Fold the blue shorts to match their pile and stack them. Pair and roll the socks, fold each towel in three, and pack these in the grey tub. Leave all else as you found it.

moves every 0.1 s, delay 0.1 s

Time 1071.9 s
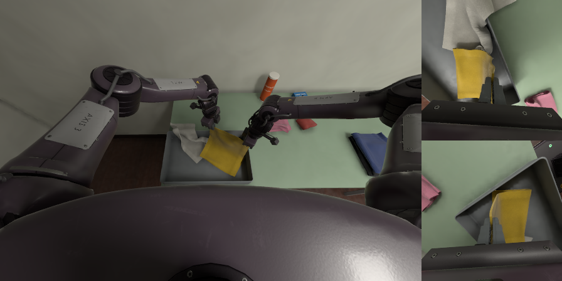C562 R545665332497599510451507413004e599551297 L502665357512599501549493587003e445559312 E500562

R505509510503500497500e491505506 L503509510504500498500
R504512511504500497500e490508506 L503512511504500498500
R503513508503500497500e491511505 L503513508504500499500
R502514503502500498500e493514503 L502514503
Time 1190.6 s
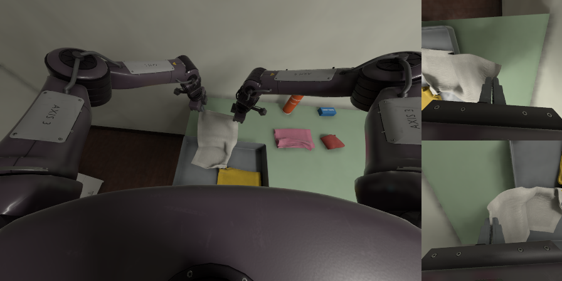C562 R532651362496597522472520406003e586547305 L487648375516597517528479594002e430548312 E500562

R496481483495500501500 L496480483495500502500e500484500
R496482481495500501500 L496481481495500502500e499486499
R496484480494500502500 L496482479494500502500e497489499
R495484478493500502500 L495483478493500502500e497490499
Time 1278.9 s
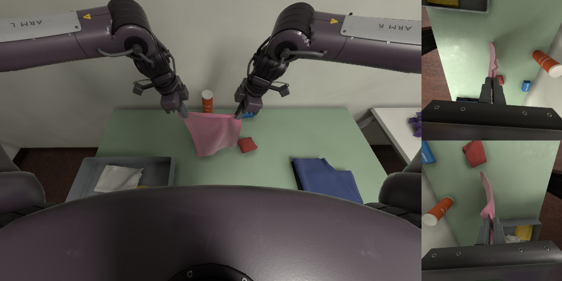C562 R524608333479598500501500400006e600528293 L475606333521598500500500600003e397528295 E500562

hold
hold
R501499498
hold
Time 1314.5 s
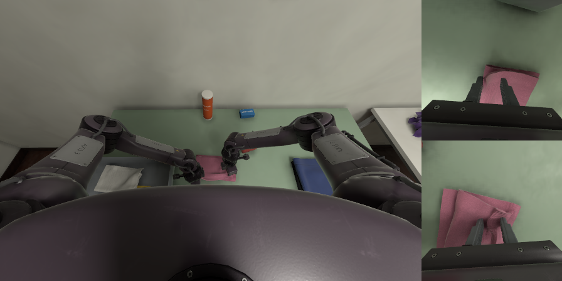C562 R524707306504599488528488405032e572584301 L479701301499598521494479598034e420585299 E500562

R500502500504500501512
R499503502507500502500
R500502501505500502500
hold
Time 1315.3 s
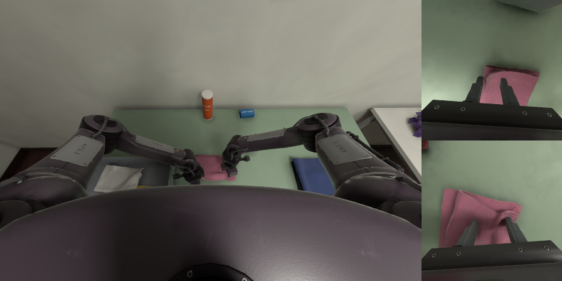C562 R524707308501600498528498404054e575584300 L479701301499598521494479598034e420585300 E500562

hold
hold
R500502501502501500510
R500503502
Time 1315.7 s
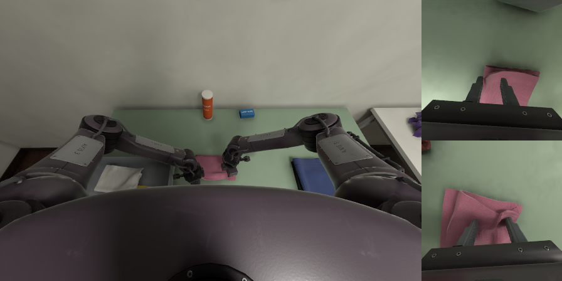C562 R523707309500600500528500404063e575584300 L479701301499598521494479598034e420585300 E500562

hold
hold
R501499500501501501500
R501496499502502501500
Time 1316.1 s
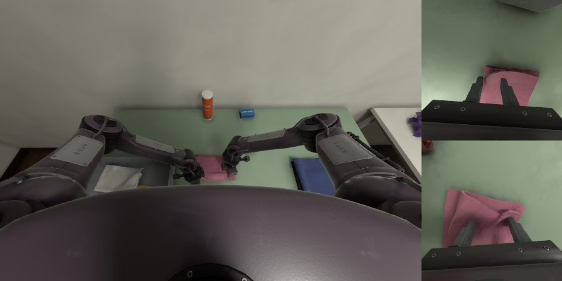C562 R523707309500600500527500404064e576584300 L479701301499598521494479598034e420585300 E500562

R501492499502503501500
R500488499503503501500
R500489499502502501500
R500492499501502501500
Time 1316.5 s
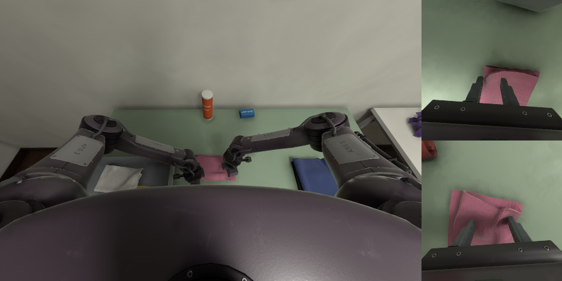C562 R523703308499600503524504403064e579582299 L479701301499598521494479598034e420585299 E500562

R500495499
hold
hold
hold
R500500495502503500472 L501499499500501500503
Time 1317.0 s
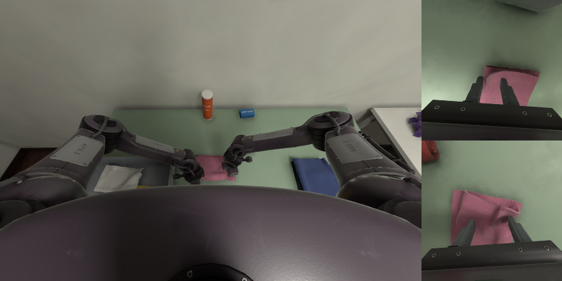C562 R524702309498600504522504403064e580582299 L479701301499598521494479598034e420585299 E500562

R499500490504506500500 L502499498500503500500
R499499486506509500500e504503497 L503499498500504500500
R499498483507512500500 L504499498500505500500
R500498482508513500500 L504499497500505500500
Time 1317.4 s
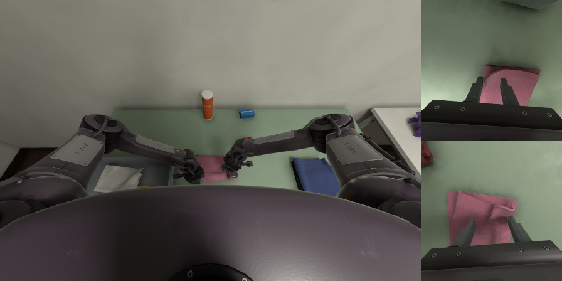C562 R523702304499599511512511401064e582583297 L480701300500598521499479598037e421585300 E500562

R499499482507512501500 L504499497501505500500
R499499486506509501500 L503499498501504500500e499502498
R500499490504506500500 L502499499500503500500e496504496
R500500495502504499500
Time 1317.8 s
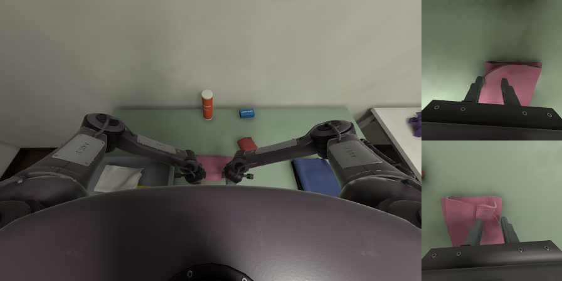C562 R523701298501598520496520402036e584587295 L481701300501598521505479598037e420585300 E500562

hold
R500500499500500500500
R500499499
R500499499500499500503
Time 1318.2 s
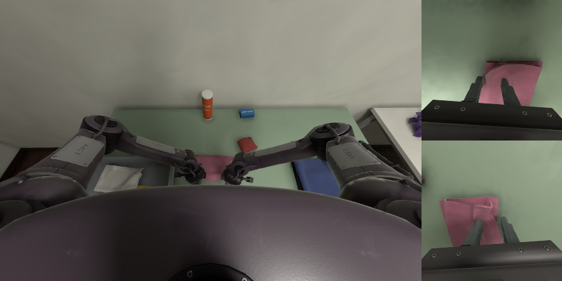C562 R523701297502598521493521402036e584587294 L482701300502598521506479598037e421586299 E500562

R497500499 L500500498
R494501498 L500502498500501501500
R493503498500500501500 L500504497
R494504499 L500506497
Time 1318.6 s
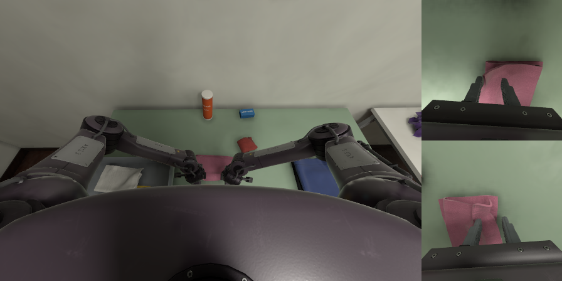C562 R521702297501598521494521402039e582588294 L482702300501598521507479598037e421586299 E500562

R496506499 L500507498
R498507499 L500508499
R500509499 L500509500
R500509499 L500509500
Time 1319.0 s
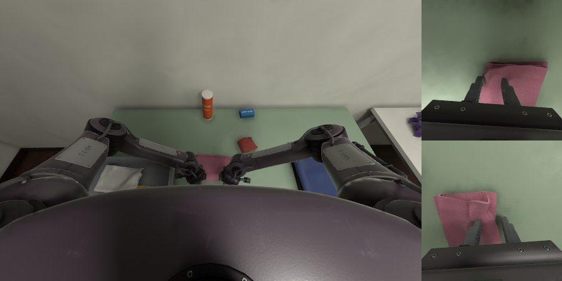C562 R520705297501598521494521402039e581590294 L482705299501598521507479598037e423588298 E500562

R500508500 L500508499
R500506500 L500506499
hold
hold
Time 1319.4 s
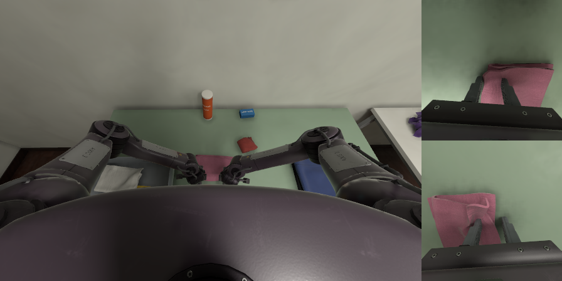C562 R520708297501598521494521402039e580591293 L482708299501598521507479598037e424589298 E500562

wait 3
R500500499500500500495 L499500499500500500495
L499501500
hold
L500501499
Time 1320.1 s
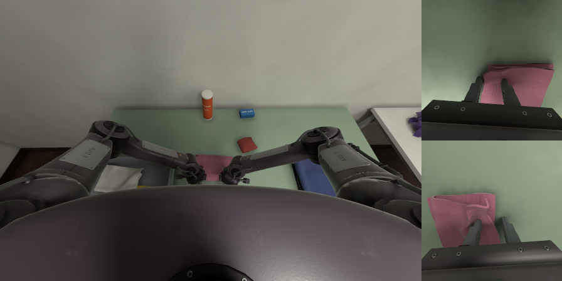C562 R520708297501598521494521402035e580591294 L482708300501598521507479598036e424589298 E500562

R500500499500500500495 L500501499500500500505
L500502499500500500505
R500500499499500500495 L500502499499500500505
L499501498499500500505
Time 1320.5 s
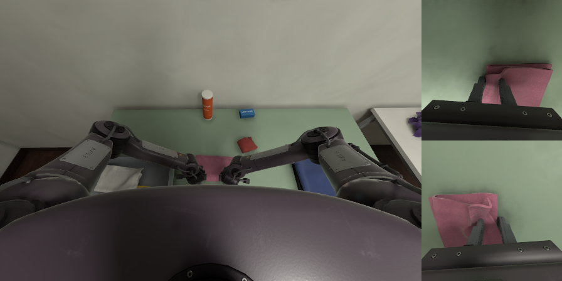C562 R520708297501598521494521402025e580591294 L482709300501598521507479597027e424590298 E500562

R500501499500500500495 L499501498500500500505
L499502499500500500505
R500502498500500500495 L500502499499500500505
L500502499499500500505
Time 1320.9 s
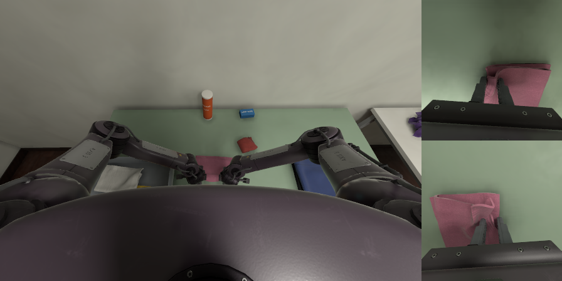C562 R520708298501598521494521402017e580591294 L482708300501598521507479597021e424590298 E500562

R500502498499500500495 L499502499500500500505
L499503499500500500505
R501502498500500500496
L500502499499500500505
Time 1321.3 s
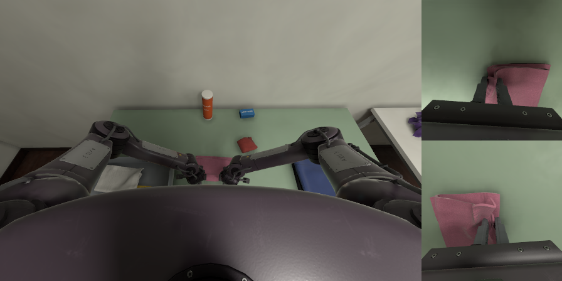C562 R520708298501598522494522403009e580591294 L482709300501598521507479597018e423590298 E500562

R501502498499500500497
L499502499500500500505
R500503498
L499502499500500500505
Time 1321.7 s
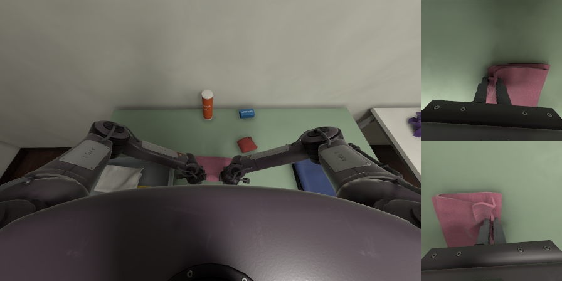C562 R520708298501598521494521402006e580591294 L482708300501598521506479597015e423590298 E500562

R501502498499500500497
L499503500499500500505
L500502500
L500502500500500500505
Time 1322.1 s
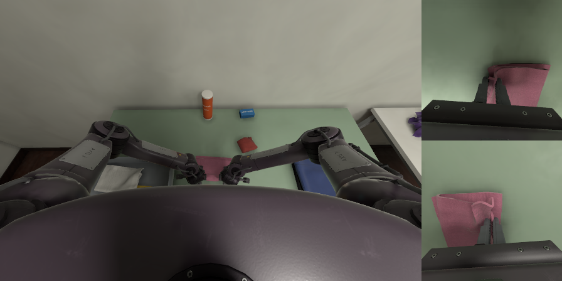C562 R520708298501598521494521402004e580591294 L482708300501598521506479598013e423590298 E500562

hold
R500503498500500499505 L499502499500500500505
hold
L499502500500500500505
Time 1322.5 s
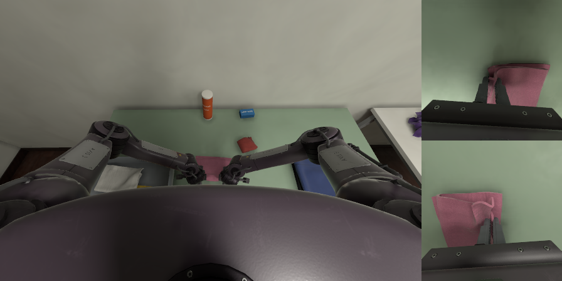C562 R520708298501598522494522403005e579591294 L482708300501598521506479597012e423590298 E500562

hold
hold
R501502497
hold
R501503498
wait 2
R501502498499499500510 L500502500499500500505
R501501498
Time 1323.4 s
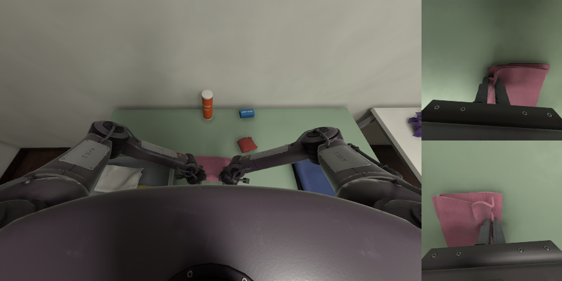C562 R520708298501598521494522403005e580591294 L482708300501598521506479597012e423590298 E500562

R501500498499500500500
R500499498
R500499500
R500499500499500500497
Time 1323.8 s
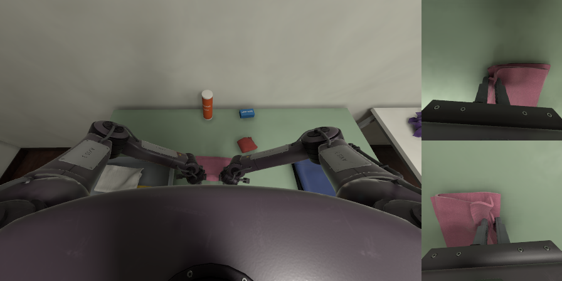C562 R520707297501598521494521402015e580591294 L482708300501598521506479598012e423589298 E500562

hold
hold
hold
hold
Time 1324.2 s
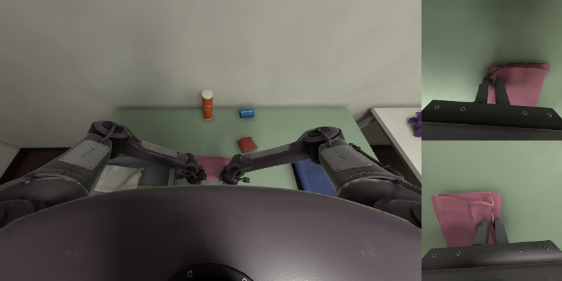C562 R520707297501598520494520402012e580591294 L482708300501598521506479598012e423589298 E500562

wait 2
R500499500501500500532
R500498500
R499497501501501500500
R499496502502501500500
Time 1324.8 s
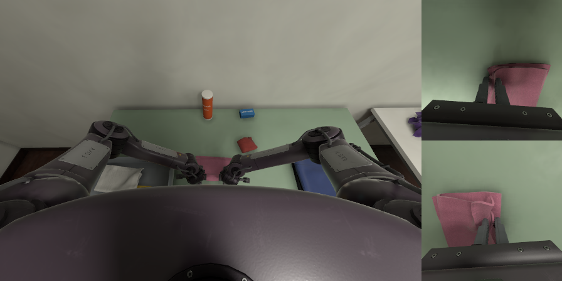C562 R520707298501598521494521402012e580591294 L482708300501598521506479598012e423589298 E500562

R499497502
R499498501501500500500
hold
hold
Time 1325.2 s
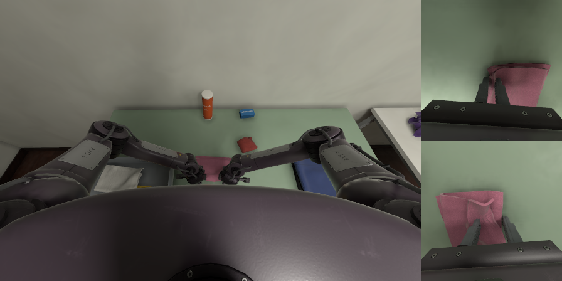C562 R520706298501597523493523403044e580591294 L482708300501598521506479598012e423589298 E500562

hold
R500501499
R500503500
R500504500
R500505499500500499500
R500505499
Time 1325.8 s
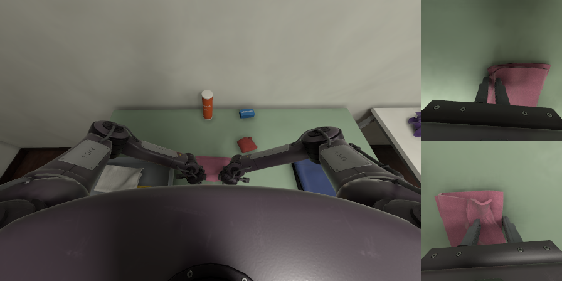C562 R519707299501597523493523403044e579592294 L482708300501598521506479598012e423589298 E500562

R500503499
hold
L499503500500500500505
hold
hold
